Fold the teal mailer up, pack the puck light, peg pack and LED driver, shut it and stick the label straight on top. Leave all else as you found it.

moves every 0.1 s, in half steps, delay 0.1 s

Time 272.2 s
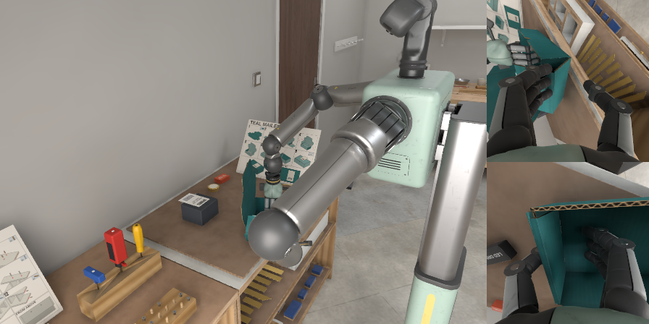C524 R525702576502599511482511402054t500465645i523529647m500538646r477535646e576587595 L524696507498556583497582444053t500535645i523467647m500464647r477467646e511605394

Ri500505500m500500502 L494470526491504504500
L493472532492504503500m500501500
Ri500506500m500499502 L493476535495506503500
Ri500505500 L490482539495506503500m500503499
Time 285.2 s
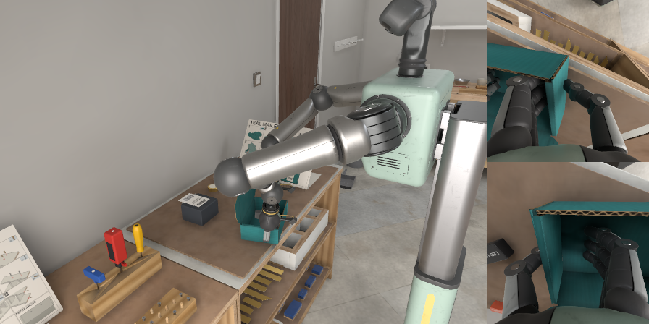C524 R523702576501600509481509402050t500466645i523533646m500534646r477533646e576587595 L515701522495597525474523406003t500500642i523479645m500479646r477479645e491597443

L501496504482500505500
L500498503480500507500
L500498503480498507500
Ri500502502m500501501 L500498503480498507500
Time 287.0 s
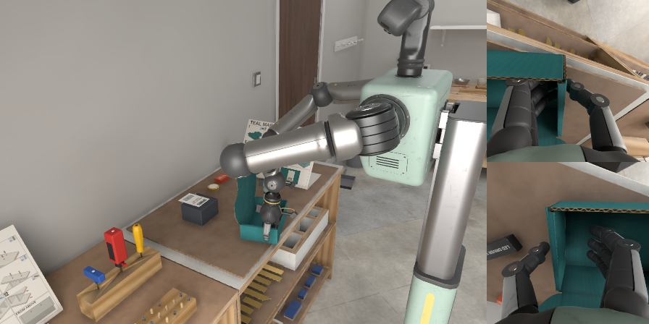C524 R524695577501599511481511402064t500459645i523543648m500542648r477541647e577582597 L515701523488599499473495404004t500501644i523479645m500479646r477479645e494596466

R479442456481504504500i500506499 Lt500494498i500502500m500504499r500505499
R466466434471504508500r500505499e505496504 Lt500495498m500503499
R456484421464506511500e503512500
R452490411459508512500 Lt500494497i500503499m500505499r500506498
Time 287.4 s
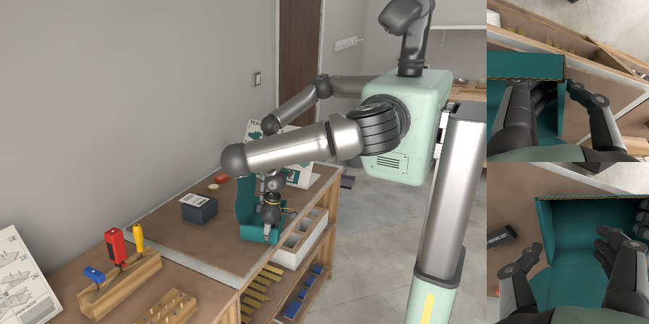C524 R519682568497600498479498402085t500448645i523552647m500551647r477551647e579576600 L515701523487599499473495404005t500501644i523478645m500478646r477479645e494596466

R456492416461506510500 Lt500492496i500504499
R461502427467504509500 Lt500491495i500505498m500506498r500507497
R465512439474504508500
R474524457486502505500 Lt500490496i500506499m500507498r500508498
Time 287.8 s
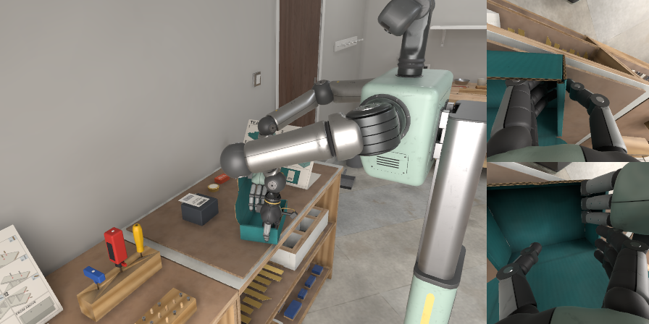C524 R509681549489595471476469408087t500447645i523551647m500551647r477552646e579583599 L515701523487599499473495404005t500501644i523478645m500478646r477479645e494596466

R480530475 Lr500508498
R489518488
R499506496
hold
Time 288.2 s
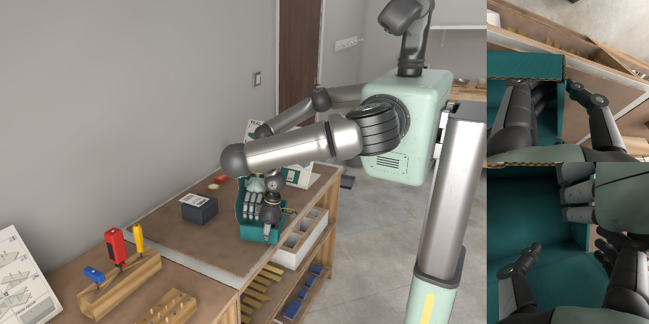C524 R503686543487593465476463410087t500447645i523552647m500551647r477552646e576588594 L515701523488599499473495404005t500501644i523478645m500478646r477479645e494596466

hold
hold
hold
R504500502
hold
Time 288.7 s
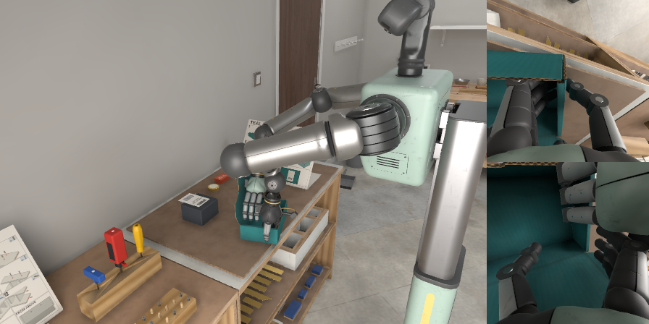C524 R504686543487593465476463410087t500447645i523552647m500551647r477552646e576588594 L515700523488599499473495404005t500501644i523478646m500478646r477479645e494596466

hold
hold
R503514500
R504530502
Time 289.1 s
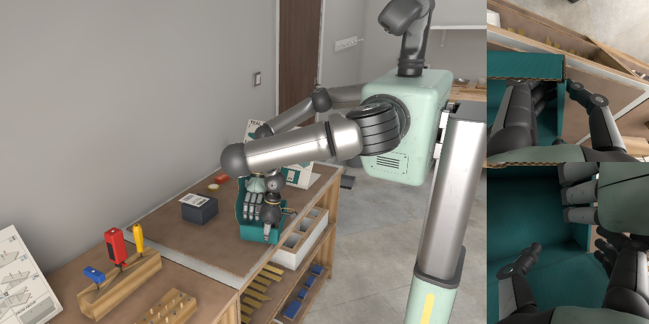C524 R504686543487593465476463410087t500447645i523552647m500551647r477552646e576588594 L515700523488599498473495404005t500501644i523478646m500478646r477479645e494596466

R504530502
R502524503
R503518505
R505514507
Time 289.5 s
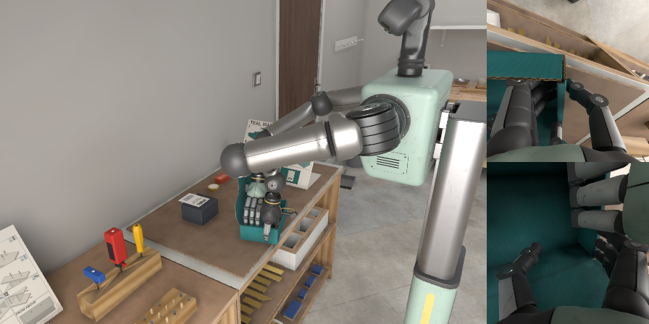C524 R504692544487593465476463410087t500447645i523552646m500552647r477552646e576592593 L515700523488599498473495404005t500501644i523478646m500478646r477479645e494596466

R505518507m500499500
R505520507502502499500i500496501r500498501
R506522508m500495501
R507524510i500493501r500495501
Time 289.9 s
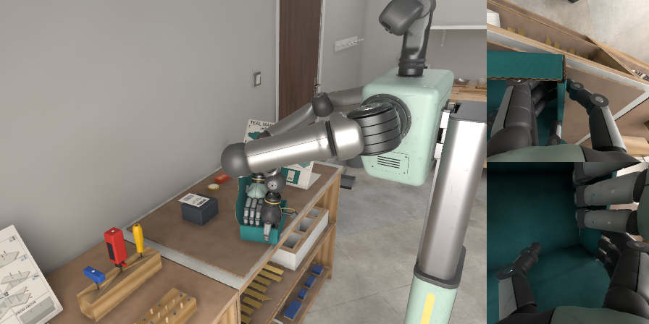C524 R504693545486592463476460411091t500447645i523557646m500556646r477556646e577593593 L515700523487599498473495404005t500501644i523478646m500478646r477479645e494596466

R506522508i500491501m500492501
Ri500488501m500490501r500492501
Ri500487502m500488502r500490502
Ri500485502m500487502r500489502
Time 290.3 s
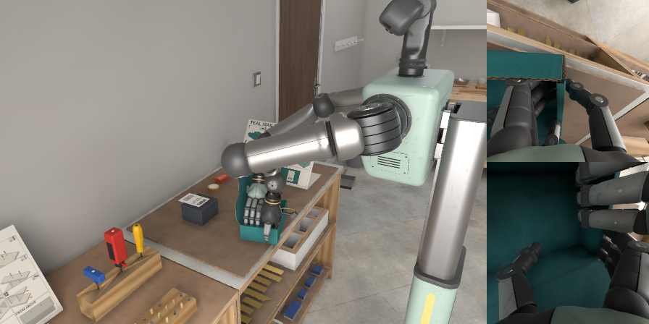C524 R504694545486591461477458412093t500447645i523559645m500558646r477557646e578594594 L515701523487599498473495404005t500501644i523478646m500478646r477478645e494596466

Ri500484502m500486502r500488502
Ri500483502m500485501
Ri500483502m500485501r500488501
R506522508i500482502m500484501r500487501
R506524508r500487501
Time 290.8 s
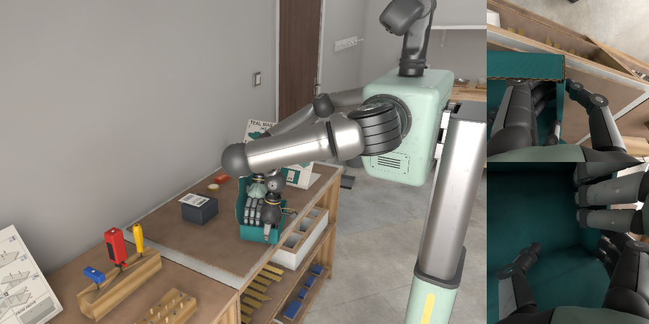C524 R504694545486591460477458412091t500446645i523557646m500556646r477555646e578594594 L515701523487599499473495404005t500501644i523478646m500478646r477478646e494596466

R507526510i500481501m500484501r500487501
Ri500480501m500483501r500486501
hold
Ri500479501m500482501r500485501
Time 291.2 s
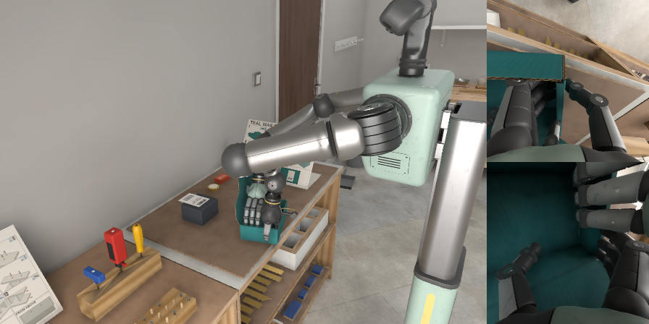C524 R504694545486590459477457413091t500446645i523556646m500555646r477554646e578594594 L515701523487599499473495404005t500500644i523478646m500478646r477478646e494597466

Ri500478501
R507518510m500481501r500485501 Lt500486492i500509497m500510497r500512496
R507502510i500477500m500481500 Lt500484490i500510496m500512497r500513495
R509480513i500478500r500486500 Lt500483489i500511496r500514495
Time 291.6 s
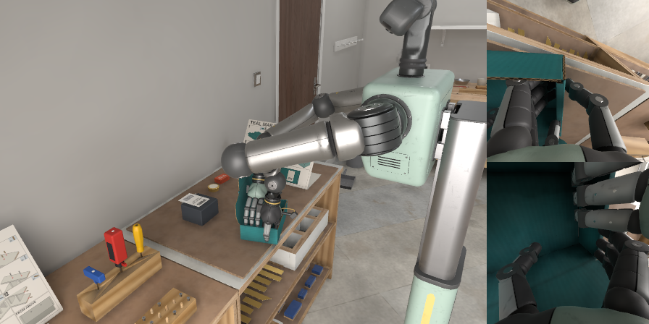C524 R504693545486590460477458413088t500446645i523553647m500552647r477552647e578594594 L515701523487599499473495404004t500500644i523478646m500478646r477478646e494597466

R513454515i500485500m500493500r500497500 Lt500483490m500512496
R516426513i500509500m500510500r500508499
R527424525507500500500i500516500m500513500r500511499
R537428535512500496500i500515500m500511500 Lt500484491m500511497
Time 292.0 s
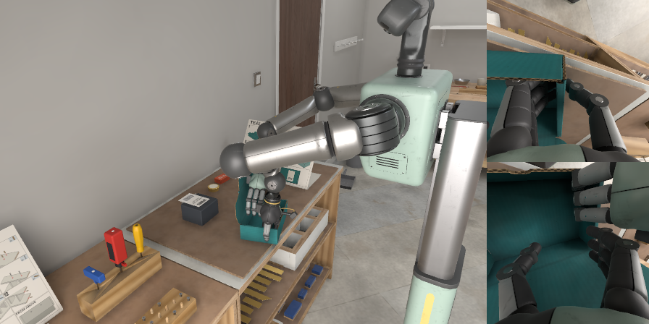C524 R507683549487593465475462411079t500446645i523540647m500543647r477545647e580588599 L515701523488599499473495404004t500500644i523478645m500479646r477479645e494596466

R545438547517498493500m500506500r500505500e516442526 Lt500489495i500507498m500508498r500510497
R551448555522498489500e511442519 Lt500488494i500508498m500509498r500511497
R553452558525500490500i500502500e512444516 Lt500486492i500509497m500510497r500512496
R545462549520500491500e510458510 Lt500483491i500510497m500511497r500513496
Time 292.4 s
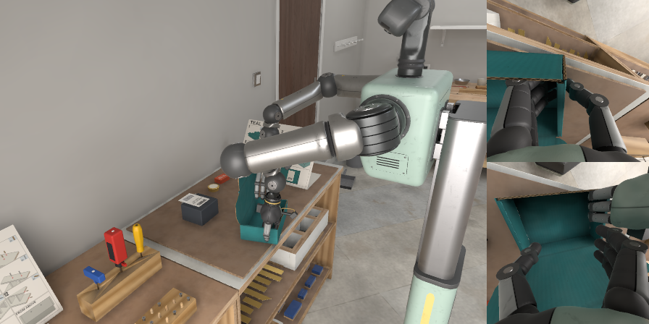C524 R517670560491597478474477406087t500447645i523551647m500551647r477552647e585576606 L515701523488599499473495404005t500501644i523478645m500478646r477479645e494597466

R524478527513498494500
R509496506 Lt500489494i500507498m500508498r500510497
Lt500487493i500508498m500510497r500511496
Lt500485491i500510497m500511497r500513496
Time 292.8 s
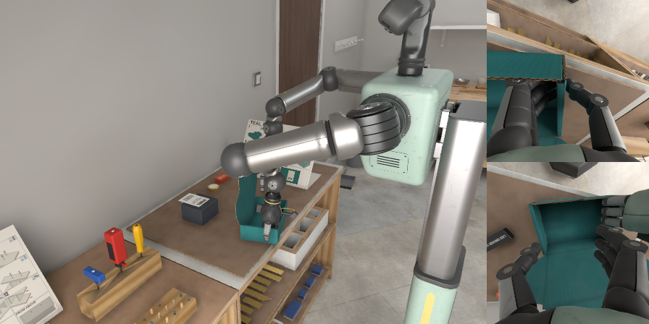C524 R522666565495599486474485405087t500447645i523552647m500551647r477552647e586570607 L515701523487599499473495404004t500500644i523478645m500478646r477479645e494596466

Lt500482489i500511496m500512496r500514495
R504498499 L500500500
R525494514503494500500 L489500508498510501500t500487493i500509498m500510497r500511496
R549490534506484501500 L474500518498520501500t500488494i500508498m500509497
R562490542507480500500 L467500523501524502500
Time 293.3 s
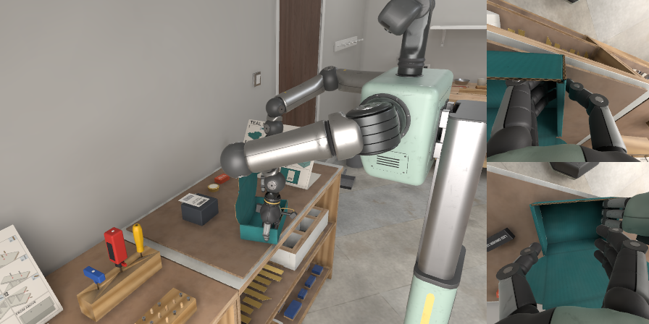C524 R523666566495599487476486404087t500447645i523552647m500551647r477552647e588570608 L514701523487599499470495405004t500500644i523478645m500479646r477479645e494596467

R566490544509480499500 L467500523501526502500t500487493
R566488544508478497500 L464500525500526500500t500484491i500510497m500511497r500512496
R564486543508478497500 L466500524500524500500
R564490543509480499500 L477500516501516502500t500487492i500508497m500509497r500511496
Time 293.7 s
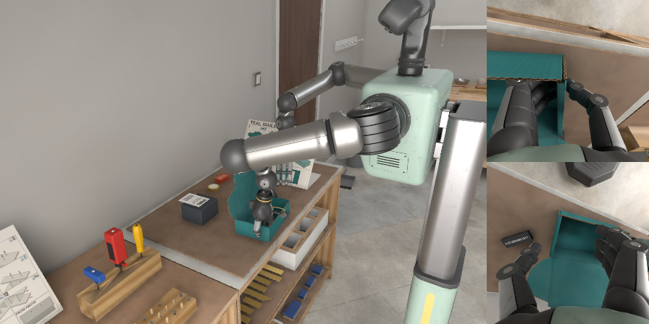C524 R537663576498600492491492401087t500447645i523552647m500551647r477552647e598566615 L507701529487599501453495412004t500501644i523478645m500479646r477479645e494594468

R563488544509480499500 Lt500489494i500507498m500508498r500510497
R563488541508478497500 Lt500487492i500508497m500509497r500511496
R560488541508478497500e548480515 Lt500484491i500509497m500511497r500512496
R541492527504486499500e532480507 Lt500486493i500508498m500509498r500511497
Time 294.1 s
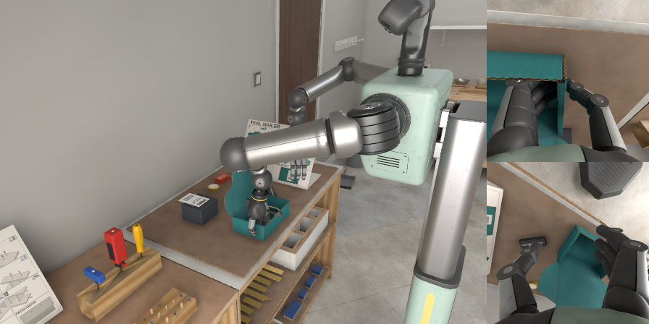C524 R551661586500600498508498400087t500447645i523552647m500551647r477552647e610563621 L504701531487599502447495416005t500501644i523478645m500479646r477479645e494593468

R516496508e511490502 Lt500484492i500509498m500510497r500512496
hold
Lt500488494i500507498m500508497r500510496
Lm500509497r500511496
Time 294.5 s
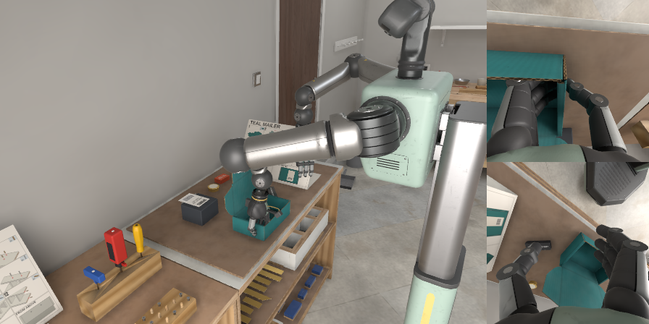C524 R556660590500600499514500401087t500447645i523552647m500551647r477552647e615560622 L504701531487599502447495416004t500501644i523478646m500479646r477479645e493594468

Lt500485492i500509497m500510497r500512496
Lt500483490m500511496r500513495
R500498497 Lt500482489i500510496m500512496r500514495
hold
Lt500486492i500508497m500509497r500511496
R502498496 Lt500489495i500507499m500508498r500510497
hold
R507496503502514499500t500503500i500498500m500498500r500497500 Lt500493497i500504499m500505499r500506498
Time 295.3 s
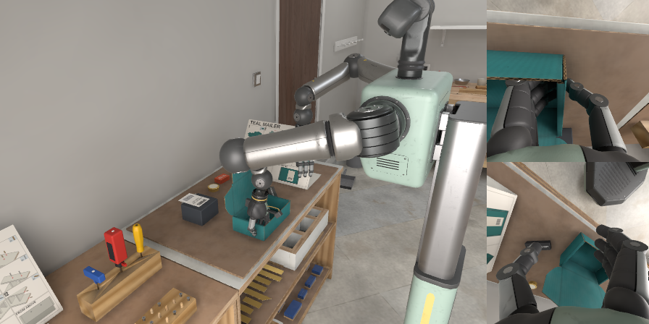C524 R556660590500600500514500401087t500447645i523552647m500551647r477552647e615560622 L504701531487599502447495416004t500500644i523478645m500478646r477479645e493594468

R520490518502546499500t500505500i500495500m500495500r500494500 L502500499t500498499i500501499m500501500r500501500
R531484527500572500500i500491500m500491500r500495500e541492510 L503500500t500500499i500500499m500499500r500499500
R537482532500582500500i500496500m500496500r500495500e545480508 Lt500501500i500499500
R537480532500586500500i500496500m500496500r500495500e543486506 Li500499500m500499500r500499500
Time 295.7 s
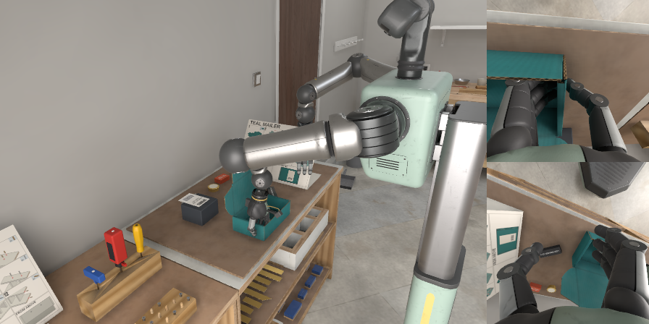C524 R560658593500600500482500402079t500450645i523548647m500547647r477548647e620559623 L504701531487599502447495416007t500502645i523478645m500478647r477478646e493594468

R535480532502586499500t500502500i500497500m500497500r500495500e546500509 L503496500t500501500i500498500m500499500r500499500
R535482532502584499500t500503500e543500506 L504488502t500504499i500495500m500496500r500496500
R536482531502584499500t500504500e544484503 L504472502t500512499i500490500m500492500r500491500
R536482531500586500500t500504500e542484500 L506452501t500521499i500487501m500490500r500488501
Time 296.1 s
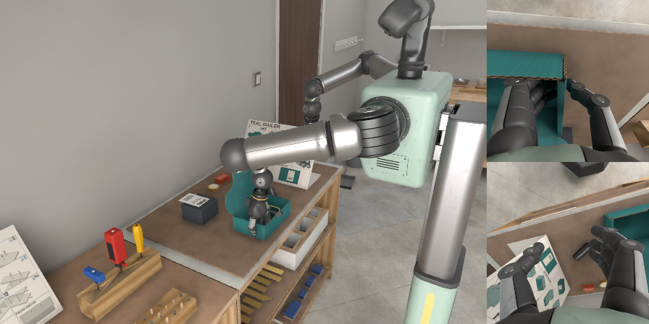C524 R568655601500600500427500432073t500452645i523543647m500543647r477543647e631558625 L504700532487599502447495416010t500504645i523476645m500476647r477476646e493594468

R536480531500584500500t500501500r500499500 L507426500t500523500i500487501m500488500r500487501e491448509
R538482530502584499500t500508499i500495499m500495499r500495499 L510408498500502500500t500518501i500492501m500493500r500492501e489416512
R536480531502586499500t500501500i500499500m500500499r500499500 L513400494497506500500i500497500e491400511
R537482532502586499500t500505500i500498500m500498500r500498500e539494497 L509412489497522500500m500501500r500500499e493420497
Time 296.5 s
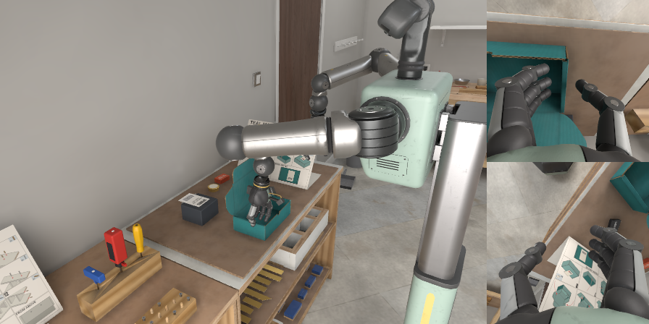C524 R576651608500600500400500490068t500455645i523542647m500542647r477542646e643556625 L506685533487599503446495416042t500524644i523462647m500464647r477463647e491582469

R536482531502584499500t500499500i500502500m500502500r500502500e538488495 L504442485496554498500t500503500i500502500r500502500e491450484
R534480530502584499500 L499462481493578497500i500502500m500502500e494462477
R535480529500584500500r500502500 L499476478493588497500i500503500m500503500r500503500e494470475
R530484525500572500500 L499478481493588497500i500503500m500503500r500503500
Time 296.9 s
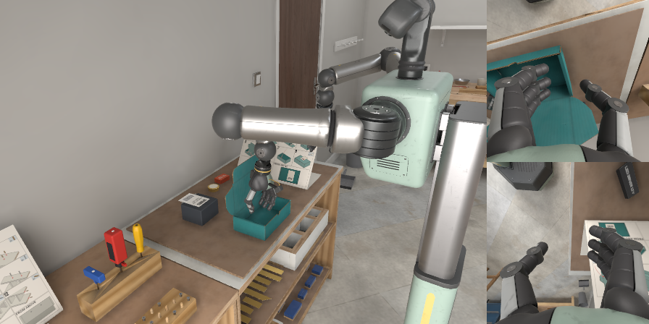C524 R584647615500600500415500553066t500457645i523541647m500541646r477541646e653555625 L507671530489599504419493441047t500529645i523462646m500465647r477464647e489568466

R516492513502538499500 L500478483493588497500i500504500m500503500r500503500
L499480481493588497500m500503500r500503500
R499498496 L498482480493586497500i500503500m500503500r500503500
L498480480494588499500i500503500m500504500r500503500
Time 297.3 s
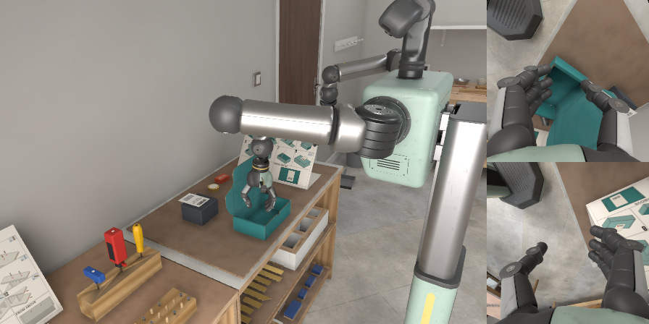C524 R588645619500600500437500578067t500457645i523542647m500542646r477542646e658557624 L507666527493600506400493505044t500530645i523466647m500468647r477467647e488563460

L499478481494588499500i500504500r500503500
L500478483493588497500r500504500
L500478483493590497500i500504500
L499480481493588497500
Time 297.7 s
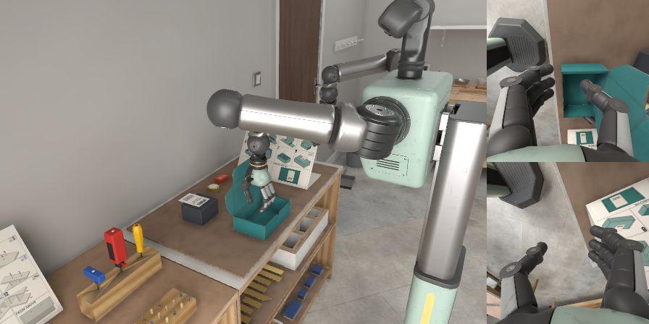C524 R588645619500600500437500577067t500457645i523542647m500542646r477542646e658557624 L507662523498600504425495566041t500530645i523469647m500471647r477470647e488558457

L499480481493586497500
L498482484494574499500e506472501
L500490490497540500500
hold
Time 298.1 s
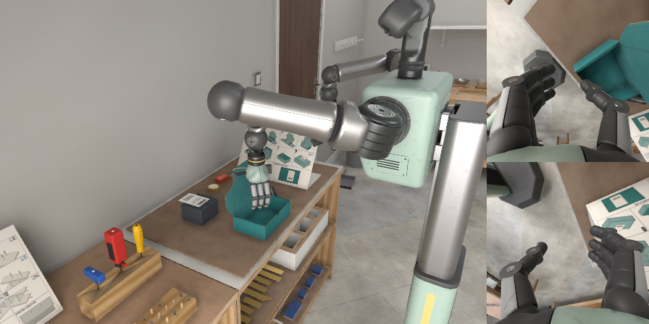C524 R588645619500600500437500577067t500457645i523542647m500542646r477542646e658557624 L506658519500600500479500598041t500530645i523472647m500472647r477472647e489552455

hold
hold
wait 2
R499498496 L501498494
hold
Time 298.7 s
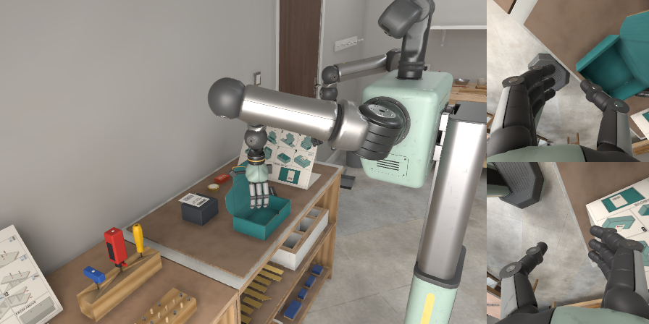C524 R588645619500600500437500577067t500457645i523542647m500542646r477542646e658557624 L506658519500600500484500599041t500530645i523472647m500472647r477472647e490551456

hold
hold
B500499501
B500495508
B500489519
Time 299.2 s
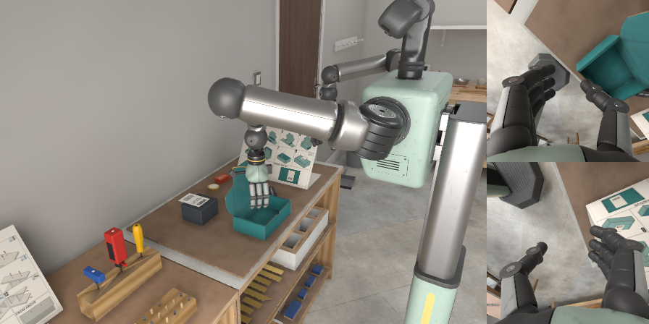C524 R587645619500600500436500577067t500457645i523542647m500542646r477542646e657557624 L506657519500600500484500599040t500530645i523472647m500472647r477472647e490551455

B501482530
B502475539
B502469548
B502465557
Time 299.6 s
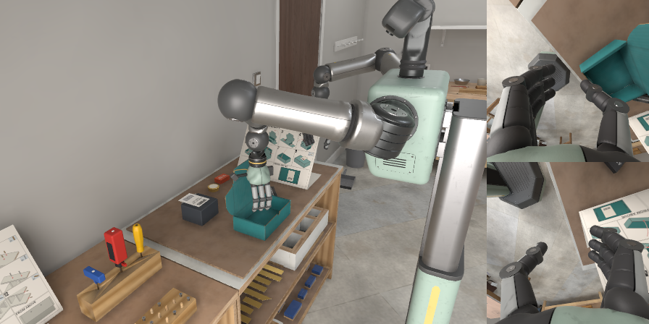C524 R578645622500600501429500570067t500457645i523542647m500542646r477542646e649557633 L508657514500600500474500596040t500530645i523472647m500472647r477472647e496551450

B503461564
B503457570
L501500497 B504455574
R502498499 B504454577
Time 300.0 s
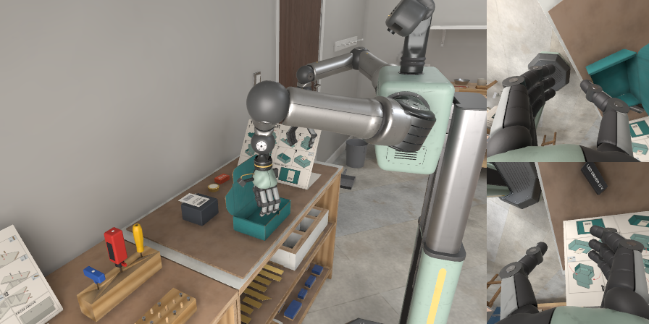C524 R559645626500600500416500555067t500457645i523542647m500542646r477542646e627557650 L512657506500600500455500589040t500530645i523472647m500472647r477472647e513551442

B504452580
B504452579
B504454574
B504456572
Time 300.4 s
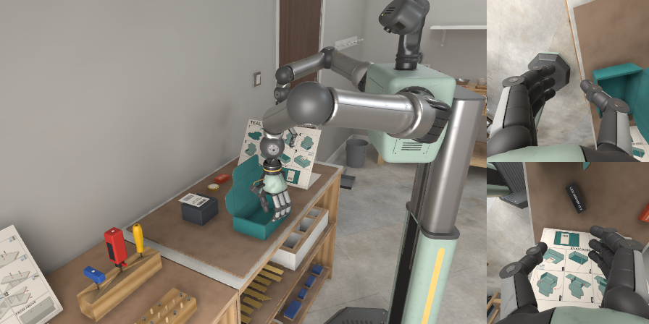C524 R536645626500600500406500533067t500457645i523542647m500542646r477542646e597557665 L519658498500600500435500576040t500530645i523472647m500472647r477472647e535551436

B503461565
R502496494500500500500 B503463561
B502469551
B501474543
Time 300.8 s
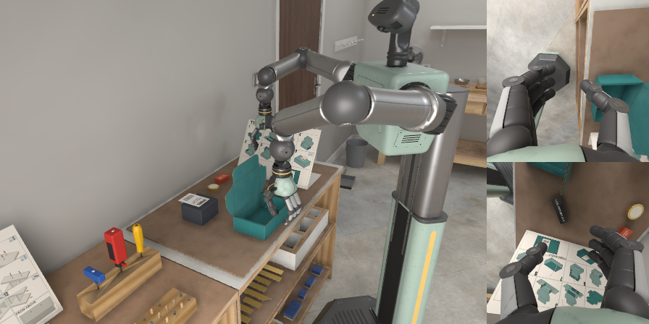C524 R518645622500600500401500514067t500457645i523542647m500542646r477542646e568557672 L526658493500600500421500562040t500530645i523472647m500472647r477472647e554551435

B501480533
B501487522
B500494511
hold
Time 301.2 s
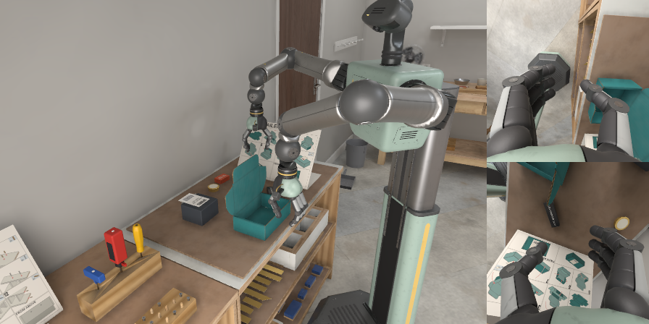C524 R510645619500600500400500505067t500457645i523542647m500542646r477542646e553557673 L529658491500600500416500555040t500530645i523472647m500472647r477472647e564551435

hold
hold
hold
hold
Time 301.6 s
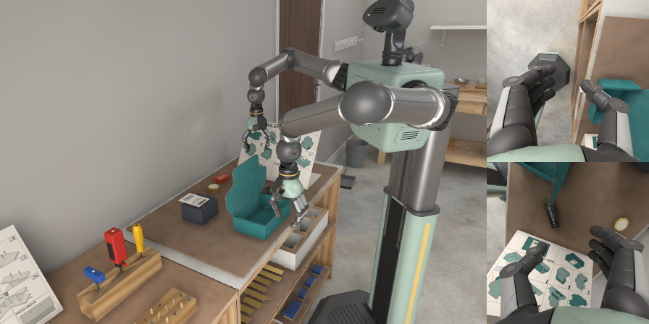C524 R510645618500600500400500505067t500457645i523542647m500542646r477542646e553557673 L530658490500600500416500554040t500530645i523472647m500472647r477472647e565551436

hold
hold
hold
R522540495
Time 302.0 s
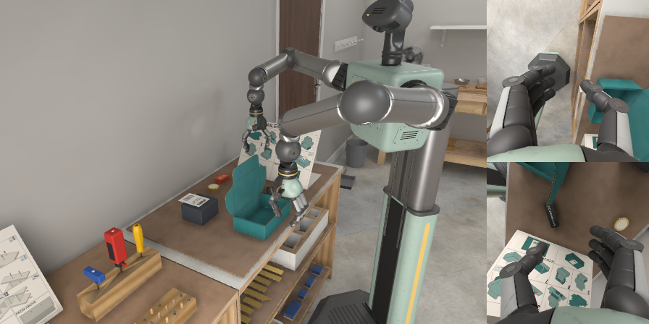C524 R510645618500600500400500505067t500457645i523542647m500542646r477542646e553557673 L529658491500600500416500554040t500530645i523472647m500472647r477472647e565551436

R541584493
R548600494
R548598494
R547596492
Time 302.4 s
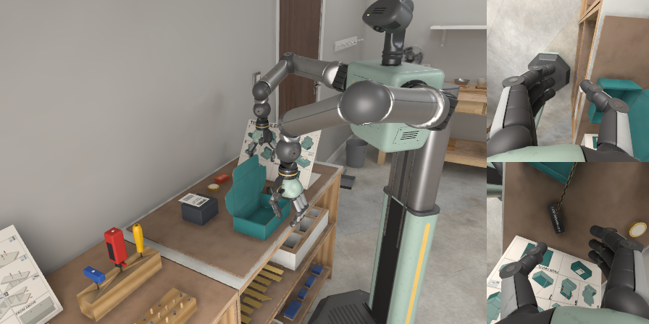C524 R517663617500600500400500505067t500457645i523542647m500542646r477542646e552563674 L529658491500600500416500554040t500530645i523472647m500472647r477472647e565551436

R545590492e494552499 Le497502503
R530556494e501542504
R511516498
hold
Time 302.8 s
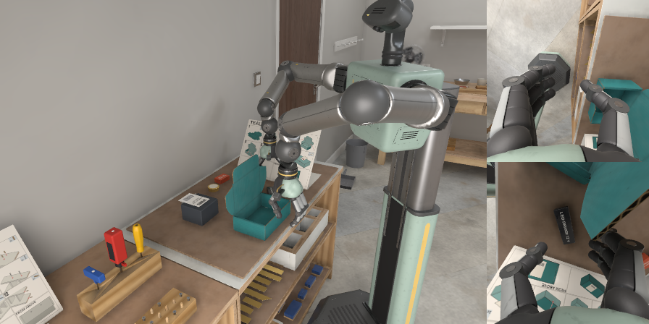C524 R524678616500600500400500505067t500457645i523542647m500542646r477542646e552572674 L529658491500600500416500554040t500530645i523472647m500472647r477472647e565551436

hold
R506526501498494500500t500502500i500498500m500498500r500498500
R508556502498486500500t500505500i500495500m500495500r500495500
R510566502500482500500t500506499i500497500m500497500r500497500
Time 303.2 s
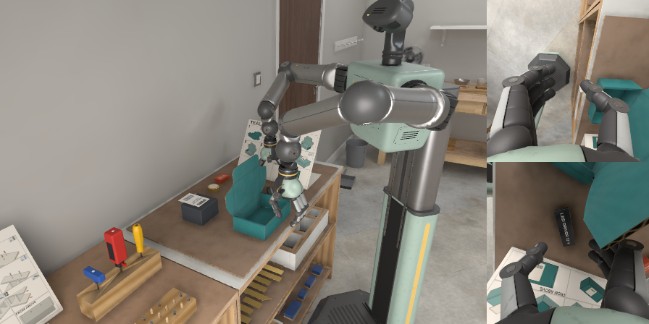C524 R525685616501600500400501500064t500458645i523541647m500540646r477541646e551574673 L529658491500600500416500554040t500530645i523472647m500472647r477472647e565551436

R508564502500484500500t500501500i500499500m500499500r500499500
R506560501500490502500t500501500i500499500m500499500r500499500e490534488
R506554501t500509499i500495500m500495500r500495500
R504544499t500501500i500499500m500499500r500499500
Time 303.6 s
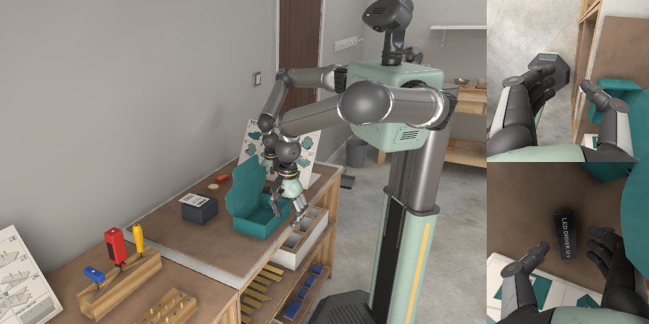C524 R526697617500600500400500492060t500460645i523539647m500538646r477539646e549579671 L529658491500600500416500554040t500530645i523472647m500472647r477472647e565551436

R502534498t500504500i500498500m500498500r500498500
R502522498t500497500i500501500m500501500r500501500
R502512498500500500500
Rt500497500
